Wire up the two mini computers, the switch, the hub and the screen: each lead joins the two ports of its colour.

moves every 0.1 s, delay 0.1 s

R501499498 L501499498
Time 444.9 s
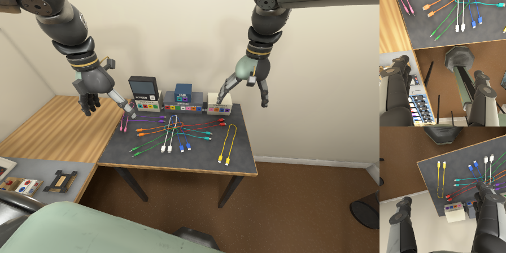C549 R545579348500600499403500526126t500425645i523574647m500574647r477574647e581497280 L439580333499600499597500475126t500576645i523426647m500426647r477426647e391493276

R501496498 L501496498
R501489498e498492501 L501489499e502490502
R501482498e499483502 L500481499e502482502
R501478498e499480502 L501478498e501478502
R501480498e499481502 L501480498e501480503
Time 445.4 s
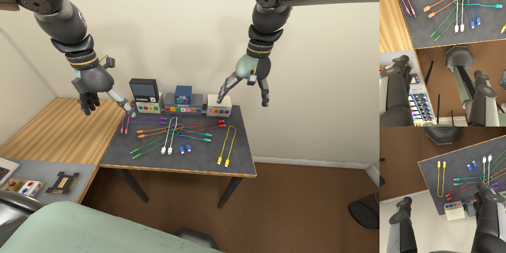C549 R546578348500600499403500526126t500425645i523574647m500574647r477574647e580497280 L439579333499600499597500475126t500576645i523426647m500426647r477426647e391494276

R500485499e499485503 L501484498e501483504
hold
R501499499
hold
hold
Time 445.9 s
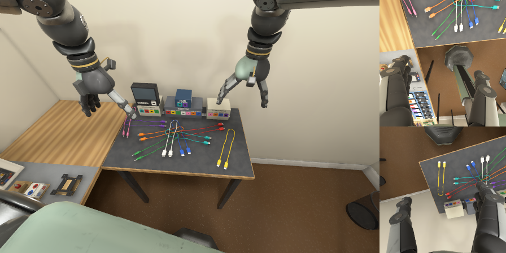C549 R545579348500600499403500526126t500425645i523574647m500574647r477574647e581497280 L439580333499600499597500475126t500576645i523426647m500426647r477426647e391493276

hold
hold
Li500495498r500495498
Li500485492r500485492
Li500481490r500481490
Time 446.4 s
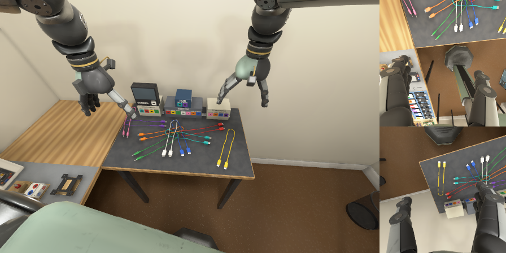C549 R545579348500600499403500526126t500425645i523574647m500574647r477574647e581497280 L439580333499600499597500475126t500576645i523424646m500426647r477424646e391493276

Li500478486r500478486
hold
Li500490492r500490492
hold
hold
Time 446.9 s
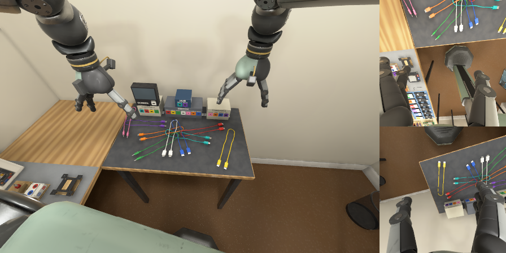C549 R545579348500600499403500526126t500425645i523574647m500574647r477574647e581497280 L439580333499600499597500475126t500576645i523399630m500426647r477399630e391493276

R512505489 L494499495500491500500t500498500m500502500
R525512478 L487499490500480500500t500494500m500506500
R536517469 L484499486499472500500t500491500m500509500e490504487
R541519464 L483498485499467500500t500490500m500510500e493501484
R544521462 L484498486499465500500t500490500m500510500e492502485
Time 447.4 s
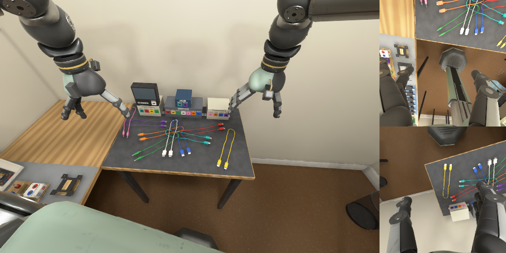C549 R557585338500600499403500525126t500425645i523574647m500574647r477574647e593498275 L433580329500600498600500508117t500569645i523398629m500434647r477398629e388495272

R543521463 L484499488499465500500t500492500m500510500e495500484
R542521464e539510471 L484500489499465499500t500493500m500511500e494501485
R542521464e536511469 L484500489499465499500t500494500m500511500e495500484
R542521463e535514468 L485499489499465499500t500494499m500511500e497499484
R543521463e533518466 L486499488499465500500t500493499m500511500e494504486
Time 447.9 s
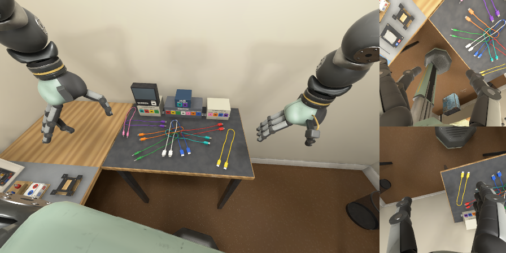C549 R581597319500600500403500525126t500425645i523574647m500574647r477574647e618503259 L424580324503600498573500569090t500558646i523398629m500450647r477398629e383496262

R543521463e531519464 L486499488499465500500t500492499m500511500e496503485
R542521464e528522463 L486499489499465499500t500492500m500512500e498500481
R535517469e522520468 L486499490499465499500t500491500m500512500e496503482
R528514475e516517475 L485500489499464499500t500491500m500512500e492509484
R514507487 L484500489500465499500t500491500m500512500e496504481
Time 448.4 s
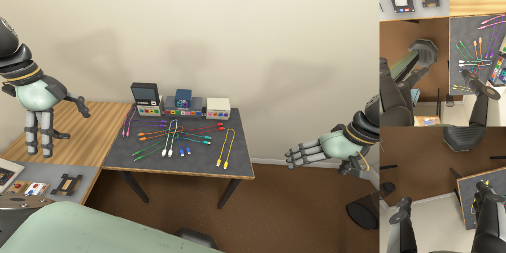C549 R602608301499600500403500525126t500425645i523574647m500574647r477574647e634514239 L416580319506600499513500599063t500547645i523398629m500466647r477398629e379498252

R503501496 L483500490500465499500t500491500m500511500e501499477
L483500489500465499500t500490500m500506500e499502478
L483500488500464499500t500489500m500504500
L482499487500465499500t500488500
L482499486500466499500t500488500
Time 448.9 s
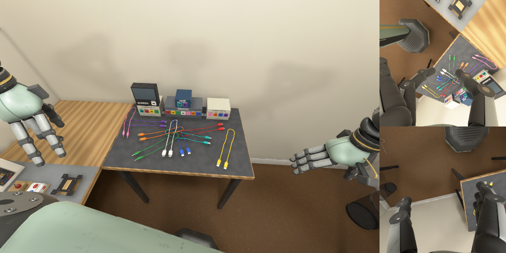C549 R605610299500600499403500525126t500425645i523574647m500574647r477574647e636517236 L407580313507600504448500585038t500534645i523398629m500478647r477398629e377502239

L483499486500470499500t500496499i500501501m500508498r500501501
L486499488500477500500t500486495i500505504m500523490r500505504
L491500493500488500500t500497500i500499500m500499500r500499500
L497500497500496500500t500497500i500499499m500498501r500499499
Lt500501502m500487505
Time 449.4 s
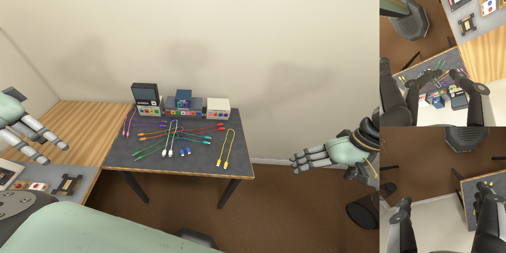C549 R604609299500600499403500525126t500425645i523574647m500574647r477574647e636517236 L400580308505600507418500557016t500522643i523399631m500489644r477399631e376506230

Lm500493502
L500499499
hold
R500499498
R500498498 L500498498
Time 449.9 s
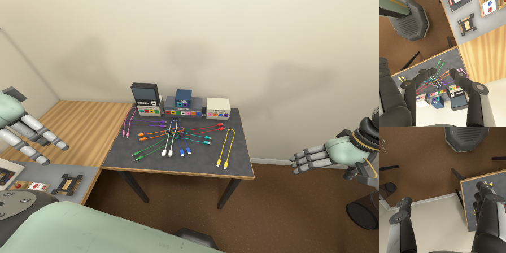C549 R604609299500600499403500525126t500425645i523574647m500574647r477574647e636517236 L400580308505600507418500557026t500523645i523398629m500480647r477398629e376506230

hold
R500499498 L500499498
hold
hold
Le497503503
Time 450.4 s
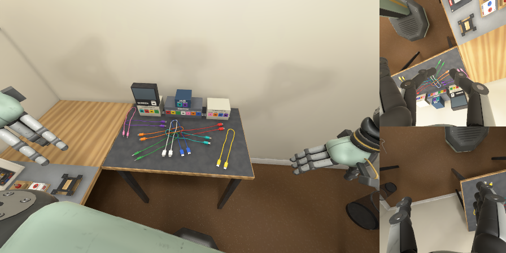C549 R604609298500600499403500525126t500425645i523574647m500574647r477574647e636517235 L400580308505600507418500557026t500523645i523398629m500479647r477398629e376505229

Le491511506
Le487517509
Le489515509
hold
hold
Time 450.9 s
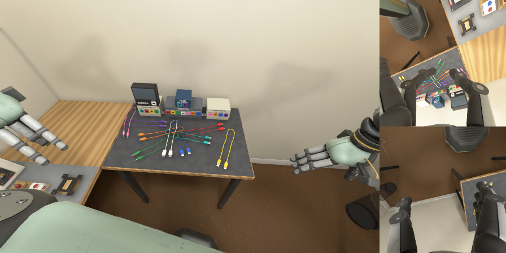C549 R605609298500600499403500525126t500425645i523574647m500574647r477574647e637517235 L400580308505600507418500557026t500523645i523398629m500479647r477398629e372511232

R501500499
hold
hold
L500500499
hold
L500501499500500499500
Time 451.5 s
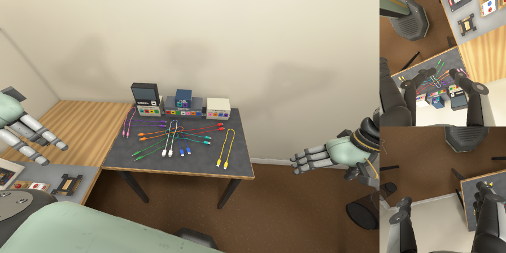C549 R605609299500600499403500525126t500425645i523574647m500574647r477574647e636517236 L400580308505600507418500557026t500523645i523398629m500479647r477398629e372512232

L501503499500500498500
L502504498500499497500
L502506498500499497500e493512500
L503507499501500496500e492516501
L504509500501500495500e492517501
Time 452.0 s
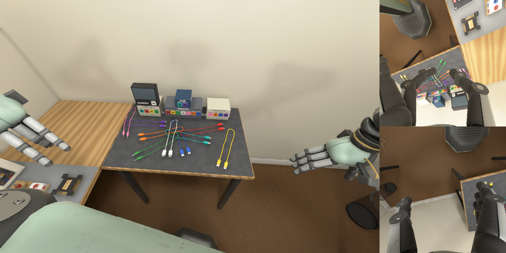C549 R605609299500600499403500525126t500425645i523574647m500574647r477574647e636517236 L401582308510599508417504556026t500523645i523398629m500479647r477398629e370515232

L505510500500499494500e491518502
L507511500500499493500e490520503
L509512501500500493500e489523504
L512514502501501492500e490526505
L514514502500502492500e491525508
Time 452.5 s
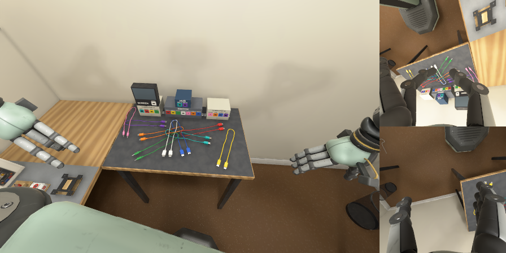C549 R605609299500600499403500525126t500425645i523574647m500574647r477574647e636517236 L405589309522597508418514556026t500523645i523398629m500479647r477398629e365526233

L516513503500502492500e491526510
L518513504500502492500e492527513
L521513505500503492500e493526515
L523512506500505492500e492528517
L524511506500505492500e495528520
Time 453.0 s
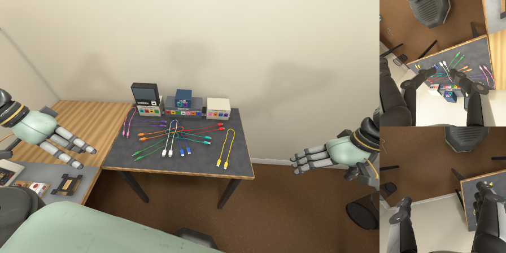C549 R605609299500600499403500525126t500425645i523574647m500574647r477574647e637517236 L416597311537592507424527559026t500523645i523398629m500479647r477398629e360540238

L526509506500506493500e497524523
L528508505500507494500e498522525
L529507505500507495500e500519527
L528505505500507497500e502513529
L527503505500508498500e501510532
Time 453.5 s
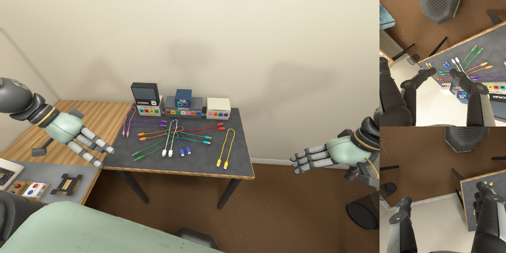C549 R605609299500600499403500525126t500425645i523574647m500574647r477574647e637517235 L431601315548588501435535568026t500523645i523398629m500479647r477398629e359553251

L526502504501509499500e504509532
L524501504501509500500e505503531
L522500503501508501500e506497529
L519500502501507502500e506495527
L516498502502507504500e507492527
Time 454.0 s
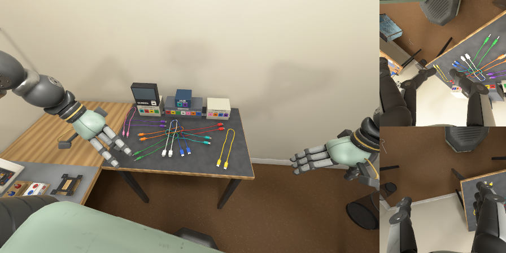C549 R605609298500600499403500525126t500425645i523574647m500574647r477574647e636517235 L444603318548588494447534578026t500523645i523398629m500479647r477398629e361556268

L513498502502507505500
L510498503502506505500
Re500499501 L507498503503505506500e508483519
L503497503503504507500e509479516
L500496503504504509500
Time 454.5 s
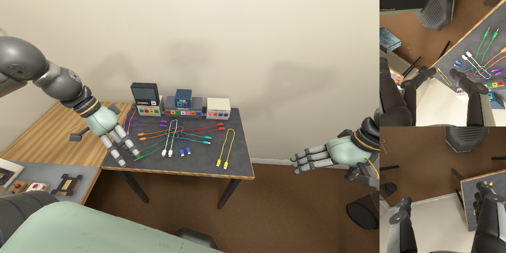C549 R605609298500600499403500525126t500425645i523574647m500574647r477574647e636517235 L449602320538592492453527584026t500523645i523398629m500479647r477398629e364551280

L498496503504503509500e508476512
L496497503503501507500e507477506
L494495504503500507500e506477504
L493495503503500507500e507479504
L492495503503500507500e506480502
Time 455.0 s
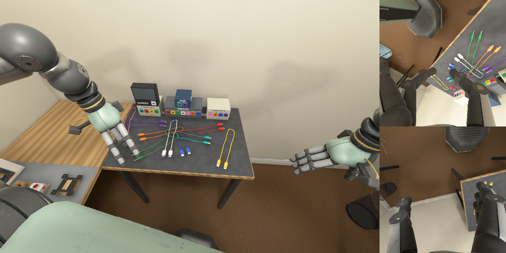C549 R604609298500600499403500525126t500425645i523574647m500574647r477574647e636517235 L447600322524597497453514587026t500523645i523398629m500479647r477398629e368538285

L491495503503500506500e506481500
L491495503502499506500e505482500
L491495502502498505500e505484499
L491495502502499505500e503486498
L492495501502499504500e503488498
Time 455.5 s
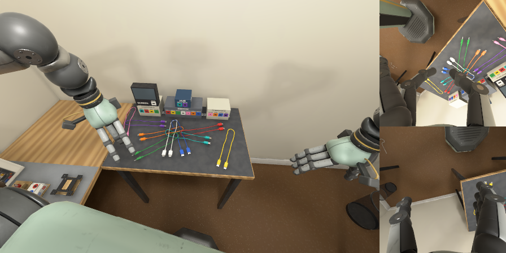C549 R604609298500600499403500525126t500425645i523574647m500574647r477574647e636517235 L442598325513599502451505587026t500523645i523398629m500479647r477398629e370529284

L494496500502499503500e503490497
L495497500501499503500e502492499
L496498500501499502500e502494499
hold
L499499499
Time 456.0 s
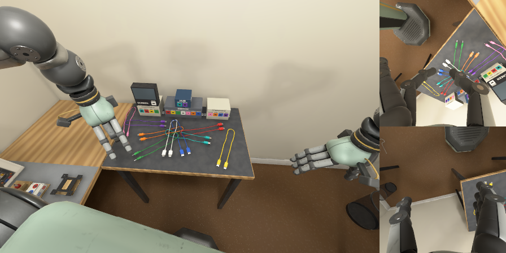C549 R604609298500600499403500525126t500425645i523574647m500574647r477574647e636517235 L439596326508600504449500586026t500523645i523398629m500479647r477398629e371524283

hold
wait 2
B506497499
B517492498
B529486496
B539482495
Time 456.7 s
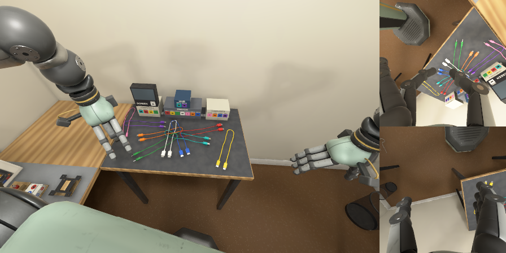C548 R605608299501600500403501525126t500425645i523574647m500574647r477574647e638517237 L439596326508600505449500586026t500523645i523398629m500479647r477398629e373524285

B546478494
B549476493
B550476493
B547478494
B540481495
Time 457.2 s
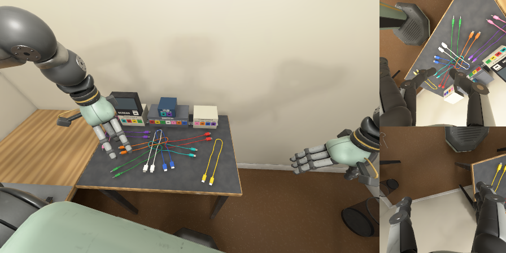C549 R604609298500600499403500525126t500425645i523574647m500574647r477574647e636517235 L438596326507600504449500586026t500523645i523398629m500479647r477398629e371524282

B532485495
B523489497
B511495499
hold
hold
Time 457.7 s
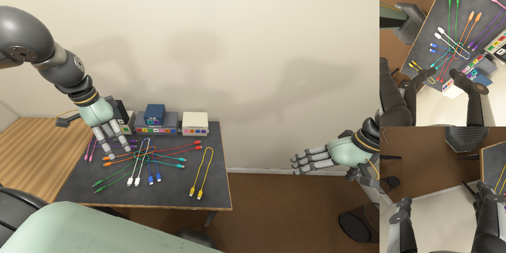C549 R604609297500600499403500525126t500425645i523574647m500574647r477574647e635517233 L438596325507600504449500586026t500523645i523398629m500479647r477398629e370524281

hold
hold
hold
hold
hold
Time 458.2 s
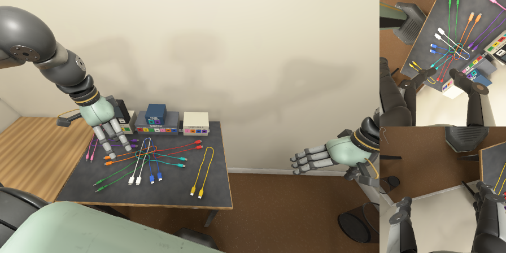C549 R605609299500600499403500525126t500425645i523574647m500574647r477574647e637517235 L439596326508600504449500586026t500523645i523398629m500479647r477398629e372524283

hold
hold
L509508506m500499500e507496512
L521517515t500501500e515495526
L531524521501500499500e521495533
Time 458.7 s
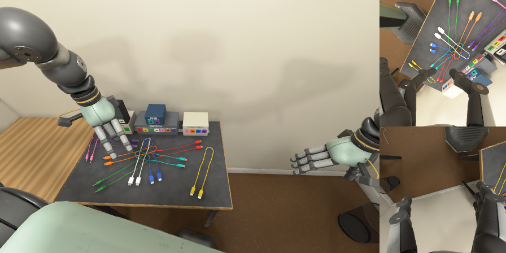C549 R605609298500600499403500525126t500425645i523574647m500574647r477574647e637517236 L440598327508600505449500586026t500523645i523398629m500479647r477398629e373524285

L536528524502501497500
L537529524503501496500e524504535
L538530524504501496500e524514537
L538531524504502495500e525519536
L538531525504502495500e526518533
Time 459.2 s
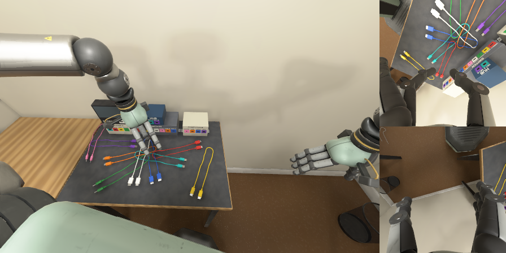C549 R604609298500600499403500525126t500425645i523574647m500574647r477574647e636517235 L460614340512599507451500587027t500523645i523398629m500478647r477398629e386524304

L539531526504501495500
L539531527504501495500
L538530526504502495500
L539531526504502495500
L539531527504502495500
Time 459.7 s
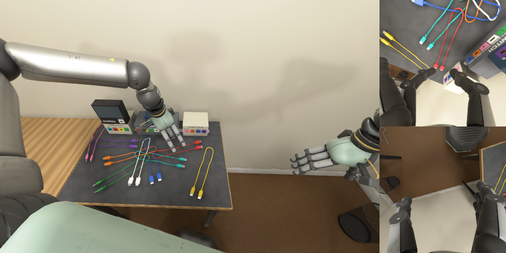C549 R604609298500600499403500525126t500425645i523574647m500574647r477574647e636517235 L482632354521597511454499589028t500523645i523398629m500478647r477398629e402533321

L538531527504502495500e535519520
L538531527504502495500e537520518
L536531526503501496500
L530529521
L521526515502500499500
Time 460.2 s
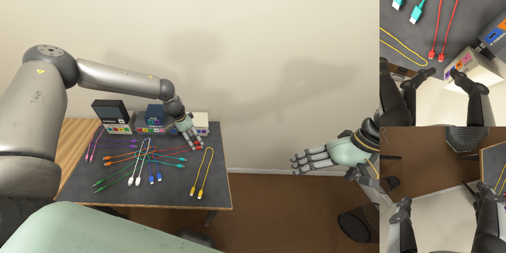C549 R604609298500600499403500525126t500425645i523574647m500574647r477574647e636517234 L504650368529595515456499590028t500523645i523398629m500478647r477398629e422544331

L510515508
hold
L498498500501500499500
hold
L498500500
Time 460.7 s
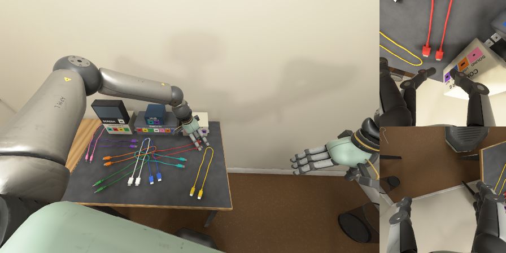C549 R604609298500600499403500525126t500425645i523574647m500574647r477574647e636517234 L510657372530594516456498590028t500523645i523398629m500478647r477398629e429550334

L496505498
L492510496500501500500
L490514494
L490516494
L491519494501501500500
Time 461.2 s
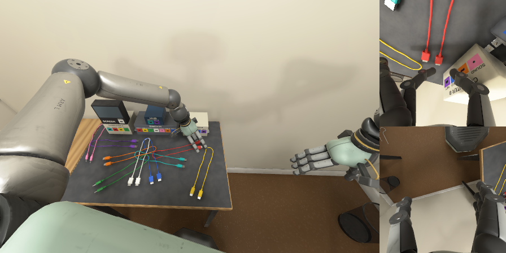C549 R604609298500600499403500525126t500425645i523574647m500574647r477574647e636517234 L507662371530594516457498590028t500523645i523398629m500478647r477398629e427552333

L491521494e494518498
L494519496e497521499
L498514498e502514500
L502508490e502508500
L506502484e501501500
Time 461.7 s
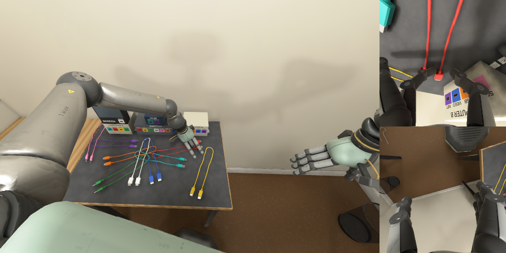C549 R604609298500600499403500525126t500425645i523574647m500574647r477574647e636517234 L504672369530594516458498591028t500523645i523398629m500478647r477398629e425560333

L507500493
L507499508
L511499513
L514500511
L511500506
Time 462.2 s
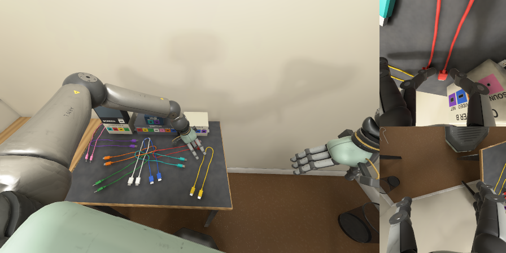C549 R604609298500600499403500525126t500425645i523574647m500574647r477574647e636517235 L508672369530594516458498591027t500523645i523398629m500479647r477398629e429561334

L503500501
hold
hold
hold
hold
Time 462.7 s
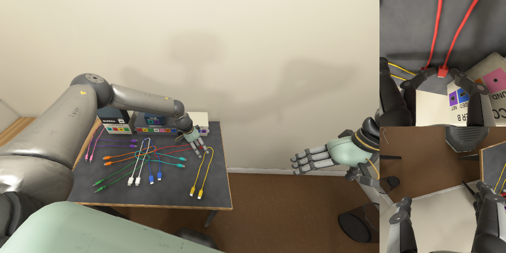C549 R604609298500600499403500525126t500425645i523574647m500574647r477574647e636517234 L511673370530594516458498591027t500523645i523398629m500479647r477398629e431562334

hold
hold
L499503499t500497500m500503500
L498507499t500495500m500505500
Lt500495500
L496506500t500495500
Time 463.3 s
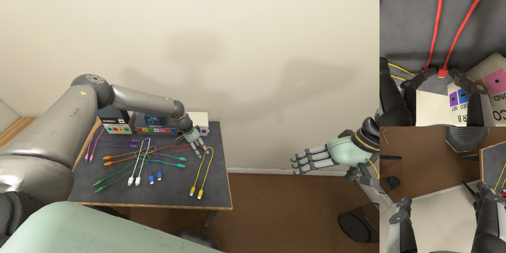C549 R604609298500600499403500525126t500425645i523574647m500574647r477574647e636517235 L512673370531594516458498591024t500522645i523398629m500480646r477398629e431562334

Lt500495500m500504501
L495506500t500495500
L496504499t500494500
L495501498t500499500m500502500
L491489494t500494497i500502502m500511496r500502502
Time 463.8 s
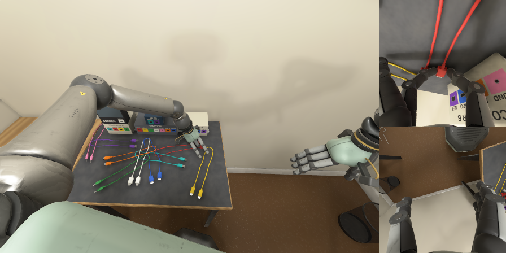C549 R604609298500600499403500525126t500425645i523574647m500574647r477574647e636517235 L511673371531594516458498591018t500517645i523398629m500481647r477398629e431562334

L485476488500498500500t500488494i500506505m500520491r500506505
L473469482500489500500m500518492e470480494
L459472477500479500500t500493497i500506505m500510496r500506505e460483490
L450480476500473500500i500506505m500512496r500506505e457490486
L446488478499470499500t500491497i500507505m500515495r500507505e458494483
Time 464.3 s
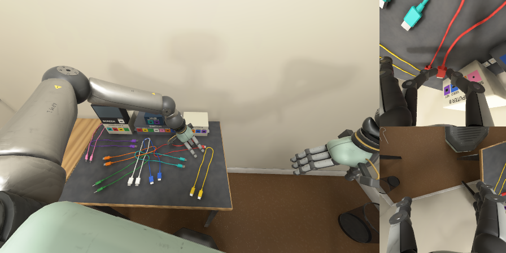C549 R604609298500600499403500525126t500425645i523574647m500574647r477574647e636517234 L499662363527594521444498583015t500515644i523403634m500483646r477403634e417555331

L447492480499468499500t500490496i500507505m500517493r500507505
L445492479499466500500t500488495m500520492
L447492479500464500500t500486494i500505503m500522491r500505503
L446494478500462500500t500484493m500524489
L448498477499461500500e484498490
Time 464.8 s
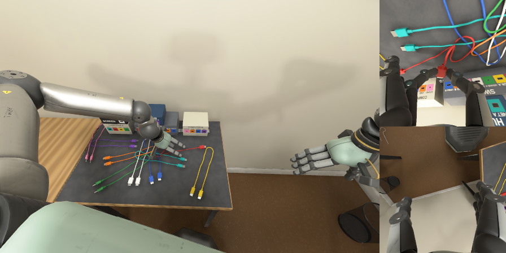C549 R604609298500600499403500525126t500425645i523574647m500574647r477574647e636517234 L469656353511594534406499533015t500515644i523412640m500483646r477412640e396553320

L447501476499459501500i500503502r500503502e490498491
L449503477499460501500t500485493i500503502r500503502e490501493
L449504476499459500500e487503490
L449504477500459500500i500501500r500501500e486503488
L450504477500460500500e485502486
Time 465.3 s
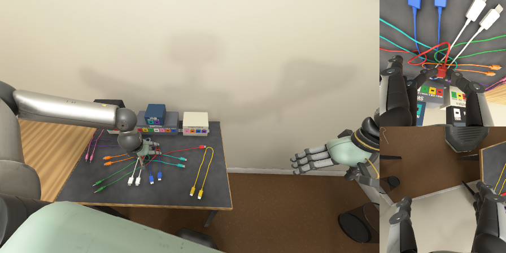C549 R604609298500600499403500525126t500425645i523574647m500574647r477574647e636517235 L440657340485594531409499459014t500515644i523416643m500483646r477417643e386553312

L448504476500459500500
L449503477499460500500t500484493i500502501r500502501
L446503476499459501500t500487494i500503502m500521491r500503501
L447503477500461501500t500485494m500523490
L447504477500463500500t500490496i500502501m500516494r500503501
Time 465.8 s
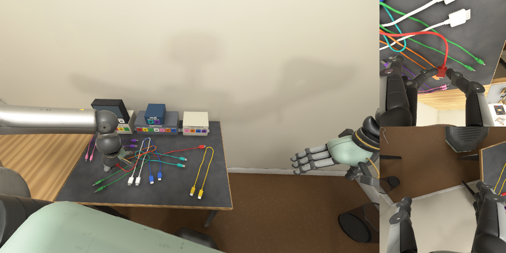C549 R604608298500600499403500525126t500425645i523574647m500574647r477574647e636517235 L411658328468594511463499407015t500515644i523418644m500483646r477418644e374555299

L449503477500466500500t500493498i500500499m500511497r500503501
L464502484500477500500i500499499
L481501491500489500500i500501500m500511496
L489500494500494501500i500503501
L489499495500494501500
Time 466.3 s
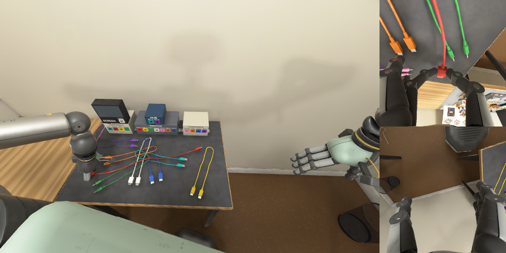C549 R605608298500600499403500525126t500425645i523574647m500574647r477574647e637517235 L389660318467594494513499401016t500515645i523420644m500482647r477422645e365558281

L488500495500493500500
L489501494500494500500
L489501494500494500500
L488500494500494500500
L488499494500493500500e497498494
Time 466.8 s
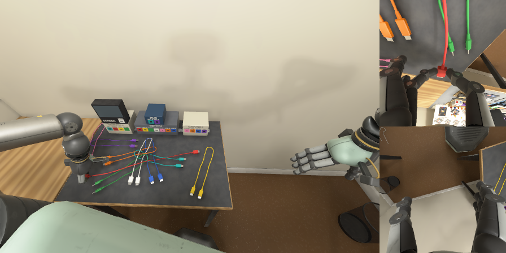C549 R605608298500600499403500525126t500425645i523574647m500574647r477574647e636517235 L383661316468594490525499403016t500516645i523423645m500482646r477422645e363558276

L477504490500488500500e495497488
L461511483500481500500e493498481
L462519483500484500500m500512496
L474526488501493501500
L488522495501499501500t500491497m500513495
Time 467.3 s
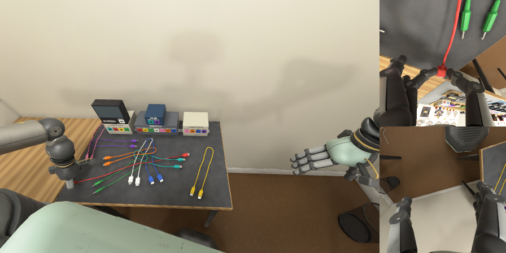C549 R605609298500600499403500525126t500425645i523574647m500574647r477574647e637517235 L368666309472594482548498412016t500516645i523423645m500483646r477422645e361558269

L497512498t500490496m500516494
L501505499t500488495m500518492
L501504499499500499500t500486494m500521491
Lt500485493m500523489
Lt500484493m500525489
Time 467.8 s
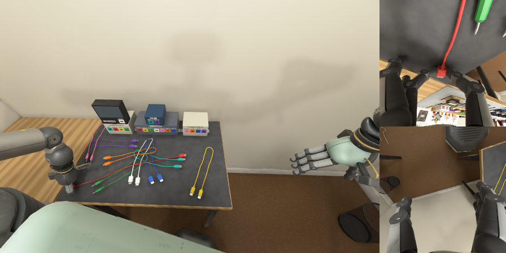C549 R604609299500600499403500525126t500425645i523574647m500574647r477574647e636517236 L364672308471594484550500413015t500515645i523419644m500483646r477422645e360559269

Lt500486494i500503501m500522490
L500502501t500494498i500501501m500510497
L500501501t500501500i500499500m500500501
Li500499500m500499500
L501500500t500501500i500501500
